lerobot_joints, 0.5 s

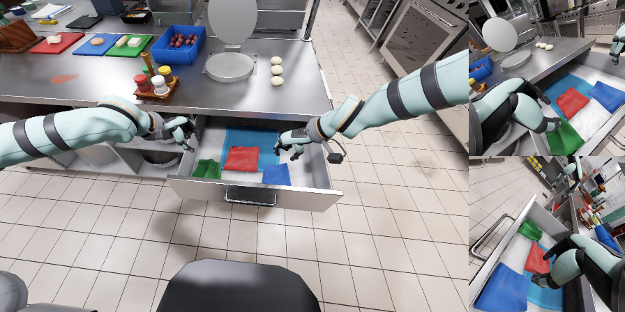R joints 126 50 -141 109 23 12 73, 469 -106 889, 1 -1 -100, 31 95 0, 19, tips 13 18 105, 13 61 105, 5 37 62. L joints 55 77 -50 127 77 -56 83, 457 159 935, -8 -42 -91, -98 19 0, 18, tips 13 -18 104, 13 -61 105, 6 -36 63. Torso joints 215. Base. Head 6 46. Camera 145 9 1328, 58 7 -82, 10 -100 -1
{"right_j1.pos": 125.7, "right_j2.pos": 49.6, "right_j3.pos": -141.3, "right_j4.pos": 109.0, "right_j5.pos": 23.1, "right_j6.pos": 12.0, "right_j7.pos": 73.3, "right_grip.pos": 23, "right_thumb_x.pos": 12.7, "right_thumb_y.pos": 17.8, "right_thumb_z.pos": 104.6, "right_index_x.pos": 13.1, "right_index_y.pos": 61.2, "right_index_z.pos": 105.4, "right_middle_x.pos": 5.4, "right_middle_y.pos": 36.6, "right_middle_z.pos": 62.1, "left_j1.pos": 55.4, "left_j2.pos": 76.8, "left_j3.pos": -50.3, "left_j4.pos": 127.5, "left_j5.pos": 77.0, "left_j6.pos": -56.2, "left_j7.pos": 82.9, "left_grip.pos": 23, "left_thumb_x.pos": 12.8, "left_thumb_y.pos": -17.8, "left_thumb_z.pos": 104.3, "left_index_x.pos": 13.0, "left_index_y.pos": -60.9, "left_index_z.pos": 105.5, "left_middle_x.pos": 5.7, "left_middle_y.pos": -36.5, "left_middle_z.pos": 62.5, "t1.pos": 214.9, "forward.pos": 0.0, "left.pos": 0.0, "turn_left.pos": 0.0, "pan.pos": 5.6, "tilt.pos": 45.8}

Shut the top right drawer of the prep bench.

{"right_j1.pos": 126.0, "right_j2.pos": 49.9, "right_j3.pos": -141.3, "right_j4.pos": 109.6, "right_j5.pos": 23.1, "right_j6.pos": 11.5, "right_j7.pos": 73.4, "right_grip.pos": 23, "right_thumb_x.pos": 12.7, "right_thumb_y.pos": 17.5, "right_thumb_z.pos": 104.3, "right_index_x.pos": 12.8, "right_index_y.pos": 61.1, "right_index_z.pos": 105.2, "right_middle_x.pos": 5.4, "right_middle_y.pos": 36.8, "right_middle_z.pos": 62.1, "left_j1.pos": 55.4, "left_j2.pos": 77.1, "left_j3.pos": -50.1, "left_j4.pos": 128.0, "left_j5.pos": 76.9, "left_j6.pos": -56.3, "left_j7.pos": 83.2, "left_grip.pos": 23, "left_thumb_x.pos": 12.8, "left_thumb_y.pos": -17.1, "left_thumb_z.pos": 104.7, "left_index_x.pos": 12.4, "left_index_y.pos": -61.1, "left_index_z.pos": 105.2, "left_middle_x.pos": 5.7, "left_middle_y.pos": -36.5, "left_middle_z.pos": 62.7, "t1.pos": 214.9, "forward.pos": 1.8, "left.pos": 0.0, "turn_left.pos": 0.0, "pan.pos": 5.7, "tilt.pos": 45.8}
